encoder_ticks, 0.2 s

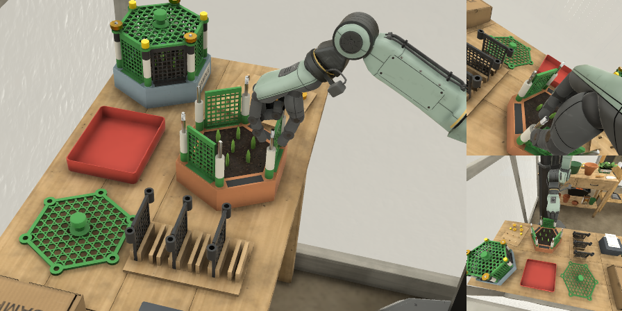R joints 53 -7 120 13 -77 -9, 393 -304 166, 8 7 -99, 75 -66 2, 10, tips 20 35 149, 21 75 150, 8 53 76, -13 51 68. Torso joints 785. Camera 939 583 1038, -35 -66 -67, -90 44 3
2655,1968,3416,2192,1173,1948,10,20,35,149,21,75,150,8,53,76,-13,51,68,785

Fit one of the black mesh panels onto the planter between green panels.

2656,1992,3470,2190,1094,1964,12,19,34,149,20,78,150,8,50,83,-13,48,76,785
